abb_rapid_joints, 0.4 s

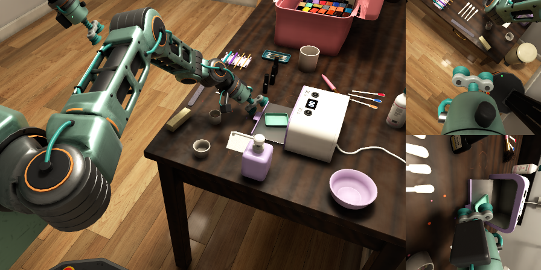R joints 102 -15 -12 67 33 -20 -26, 703 -342 789, 32 -67 -67, 27 -62 74, 40. L joints 143 22 50 113 30 -19 123, 524 54 1041, 30 -39 -87, -89 -45 -11, 40. Torso joints 599. Camera -126 -566 1506, 64 32 -70, 42 -91 -3
T_ROB_R: MoveAbsJ [102.2,-15.3,-12.2,67.0,33.5,-20.3,-26.2], vmax, fine, tool0;
T_ROB_R: g_MoveTo 40.0;
T_ROB_L: MoveAbsJ [142.7,22.2,49.7,113.5,30.3,-18.6,123.0], vmax, fine, tool0;
T_ROB_L: g_MoveTo 40.0;
Set_torso [599.1];

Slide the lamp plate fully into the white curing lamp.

T_ROB_R: MoveAbsJ [100.3,-13.0,-14.2,66.7,33.2,-16.9,-26.5], vmax, fine, tool0;
T_ROB_L: MoveAbsJ [142.7,22.1,49.7,113.4,30.3,-18.6,123.0], vmax, fine, tool0;
